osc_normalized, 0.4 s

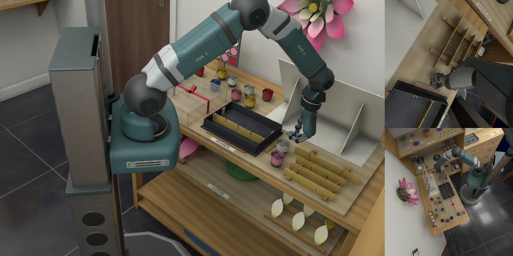R 562 114 113, -38 52 -76, 27 -73 -63, 0, tips 48 49 117, 21 46 120, 5 46 118. Base. Camera 38 -822 859, 15 79 -59, 99 -15 5

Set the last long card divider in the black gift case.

[0.424, -0.368, -0.016, 0.036, -0.066, 0.058, 1.00, 0.000, 0.000, 0.000, 0.000, 0.000, 0.000, 0.000, 0.000, 0.000, 0.000, 0.000, 0.000]
